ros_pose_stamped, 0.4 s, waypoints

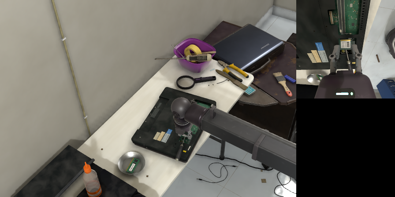R 658 562 44, 13 -9 -99, -56 -83 0, 29. Camera -341 764 1292, 70 -5 -71, -14 -99 -7
pose: {position: {x: 0.6582, y: 0.5620, z: 0.0437}, orientation: {x: 0.952, y: -0.294, z: 0.078, w: 0.024}}
gripper: {position: 0.0292}

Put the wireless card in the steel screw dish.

pose: {position: {x: 0.6581, y: 0.5620, z: 0.0620}, orientation: {x: 0.952, y: -0.294, z: 0.078, w: 0.024}}
gripper: {position: 0.0237}
